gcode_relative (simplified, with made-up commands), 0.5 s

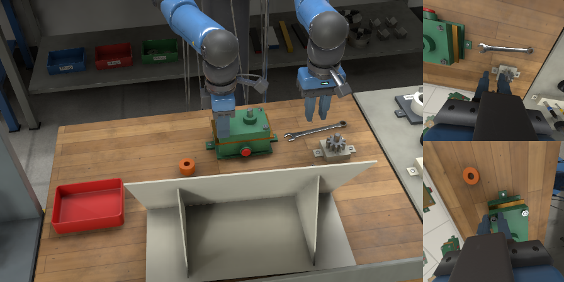R 543 -34 90, 0 0 -100, -100 -8 0, 20. L 526 187 109, 0 0 -100, -12 99 0, 22. Base. Camera 1353 -45 839, -72 -1 -70, 2 100 -4

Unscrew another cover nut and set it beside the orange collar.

T1 G91 G1 X-0.4 Y0.0 Z-0.6 A0.1 B0.1 C-19.8 S0.1
